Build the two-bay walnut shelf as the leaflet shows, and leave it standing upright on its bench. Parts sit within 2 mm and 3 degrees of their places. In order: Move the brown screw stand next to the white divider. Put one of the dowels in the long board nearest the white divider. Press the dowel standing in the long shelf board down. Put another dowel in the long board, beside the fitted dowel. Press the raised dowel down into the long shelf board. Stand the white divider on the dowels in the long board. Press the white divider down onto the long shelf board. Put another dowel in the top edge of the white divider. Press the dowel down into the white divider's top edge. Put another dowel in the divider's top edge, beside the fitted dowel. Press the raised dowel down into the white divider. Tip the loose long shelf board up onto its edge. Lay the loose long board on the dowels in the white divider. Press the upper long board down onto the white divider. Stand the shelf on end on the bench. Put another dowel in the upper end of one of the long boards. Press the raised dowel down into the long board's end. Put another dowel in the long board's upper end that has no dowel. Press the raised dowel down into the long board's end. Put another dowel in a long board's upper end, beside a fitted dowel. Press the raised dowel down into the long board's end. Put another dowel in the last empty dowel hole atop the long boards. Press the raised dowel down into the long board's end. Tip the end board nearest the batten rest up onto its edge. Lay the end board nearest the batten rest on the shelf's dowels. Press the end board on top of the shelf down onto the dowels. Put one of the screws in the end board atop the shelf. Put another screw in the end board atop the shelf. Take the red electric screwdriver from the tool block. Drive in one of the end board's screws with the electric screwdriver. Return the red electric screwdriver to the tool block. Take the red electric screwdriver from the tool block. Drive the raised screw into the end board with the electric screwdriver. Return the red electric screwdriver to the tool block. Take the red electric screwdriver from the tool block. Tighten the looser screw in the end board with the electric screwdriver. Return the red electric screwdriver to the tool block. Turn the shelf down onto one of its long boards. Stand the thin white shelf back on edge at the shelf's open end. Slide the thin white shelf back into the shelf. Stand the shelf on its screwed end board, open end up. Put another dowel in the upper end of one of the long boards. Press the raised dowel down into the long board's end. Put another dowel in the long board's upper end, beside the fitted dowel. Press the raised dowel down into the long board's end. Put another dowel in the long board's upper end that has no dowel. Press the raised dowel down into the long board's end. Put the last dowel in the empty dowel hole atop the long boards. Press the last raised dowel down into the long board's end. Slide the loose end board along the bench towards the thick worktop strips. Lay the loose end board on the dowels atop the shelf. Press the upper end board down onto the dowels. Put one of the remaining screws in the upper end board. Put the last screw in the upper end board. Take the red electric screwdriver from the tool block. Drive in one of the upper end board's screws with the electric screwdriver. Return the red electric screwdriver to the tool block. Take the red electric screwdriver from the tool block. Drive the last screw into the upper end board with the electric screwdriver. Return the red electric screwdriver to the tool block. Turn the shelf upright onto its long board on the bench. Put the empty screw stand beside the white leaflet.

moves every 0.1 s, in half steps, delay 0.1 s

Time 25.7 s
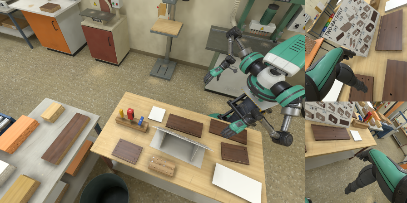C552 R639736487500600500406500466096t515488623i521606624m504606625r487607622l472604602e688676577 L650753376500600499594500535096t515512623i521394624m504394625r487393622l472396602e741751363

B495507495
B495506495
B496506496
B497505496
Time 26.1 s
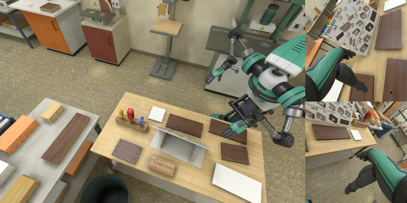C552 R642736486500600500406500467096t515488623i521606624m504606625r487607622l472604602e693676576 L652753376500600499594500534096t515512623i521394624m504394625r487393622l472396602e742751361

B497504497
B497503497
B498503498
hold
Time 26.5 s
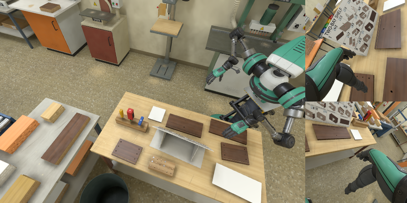C552 R644736486500600500405500468096t515488623i521606624m504606625r487607622l472604602e695676575 L652753376500600499594500533096t515512623i521394624m504394625r487393622l472396602e743751360

hold
hold
hold
hold
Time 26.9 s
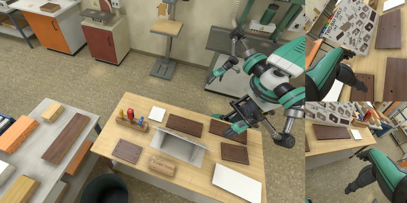C552 R644736486500600500405500468096t515488623i521606624m504606625r487607622l472604602e695676575 L652753376500600499594500533096t515512623i521394624m504394625r487393622l472396602e743751360

R502498500
hold
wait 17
B500499501
B500496504
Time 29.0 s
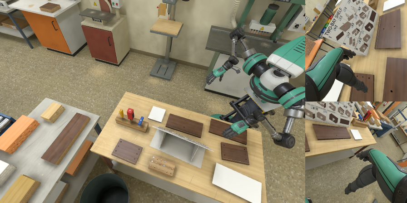C552 R644736486500600500405500468096t515488623i521606624m504606625r487607622l472604602e695676575 L652753375500600499594500533096t515512623i521394624m504394625r487393622l472396602e743751360

B500492509
B500487515
B501482520
B501478525
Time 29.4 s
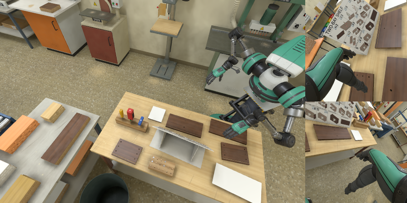C552 R643736486500600500406500465096t515488623i521606624m504606625r487607622l472604602e689676577 L654753376500600500593500536096t515512623i521394624m504394625r487393622l472396602e746751364

B501474530
B502469535
B502465539
B502461543
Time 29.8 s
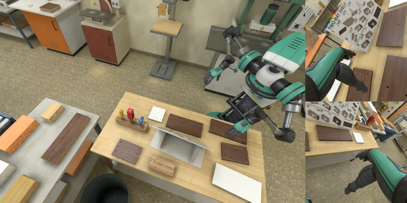C552 R637736486500600500410500456096t515488623i521606624m504606625r487607622l472604602e674676581 L659753377500600499589501545096t515512623i521394624m504394625r487393622l472396602e752751375

B503458548
B503454552
B503451555
B504448559
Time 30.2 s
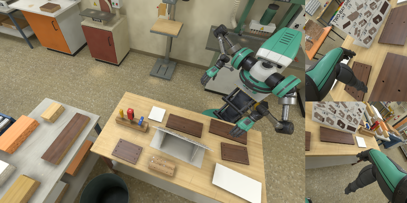C552 R629736485500600500417500444096t515488623i521606624m504606625r487607622l472604602e651676585 L666753381500600499582500557096t515512623i521394624m504394625r487393622l472396602e758751393

B505445562
B504442565
B504440568
B505438570
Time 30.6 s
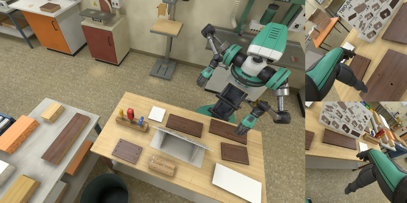C552 R619736482500600500429500429096t515488623i521606624m504606625r487607622l472604602e621676584 L675753386500600499570500571096t515512623i521394624m504394625r487393622l472396602e763751416

B506436572
B506435574
B506434575
B506433575
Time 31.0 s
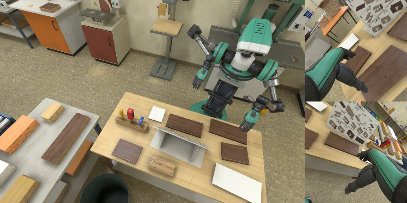C552 R608736476500600499446500416096t515488623i521606624m504606625r487607622l472604602e588676576 L683753395500600499553501585096t515512623i521394624m504394625r487393622l472396602e763751443

B506432576
B506432577
B506432577
B506433576
